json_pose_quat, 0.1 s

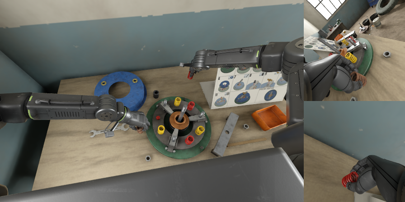R 603 -313 909, 0 -1 -100, 92 -39 1, 23, tips 13 21 105, 19 57 106, 3 57 105, -10 51 102, -23 53 92. L 329 9 896, 0 -1 -100, 13 99 -1, 22, tips 13 -22 104, 18 -55 105, 4 -57 105, -10 -50 102, -23 -52 92. Base. Camera 122 -11 1457, 52 -8 -85, -16 -99 0
{"right": {"position": [0.603, -0.313, 0.909], "rotation": [0.005, 0.835, 0.551, -0.002], "gripper": 0.023, "thumb": [0.013, 0.021, 0.105], "index": [0.019, 0.057, 0.106], "middle": [0.003, 0.057, 0.105], "ring": [-0.010, 0.051, 0.102], "little": [-0.023, 0.053, 0.092]}, "left": {"position": [0.329, 0.009, 0.896], "rotation": [0.000, 0.065, 0.998, -0.003], "gripper": 0.022, "thumb": [0.013, -0.022, 0.104], "index": [0.018, -0.055, 0.105], "middle": [0.004, -0.057, 0.105], "ring": [-0.010, -0.050, 0.102], "little": [-0.023, -0.052, 0.092]}, "base": [0.000, 0.000, 0.000]}

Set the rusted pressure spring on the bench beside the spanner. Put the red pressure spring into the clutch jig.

{"right": {"position": [0.578, -0.289, 0.919], "rotation": [0.001, 0.773, 0.635, -0.005], "gripper": 0.008, "thumb": [0.014, 0.035, 0.100], "index": [0.018, 0.047, 0.103], "middle": [0.004, 0.052, 0.103]}, "left": {"position": [0.317, 0.029, 0.870], "rotation": [0.000, 0.060, 0.998, -0.003], "gripper": 0.007, "thumb": [0.015, -0.036, 0.100], "index": [0.018, -0.047, 0.102], "middle": [0.004, -0.051, 0.103], "ring": [-0.010, -0.051, 0.102]}}
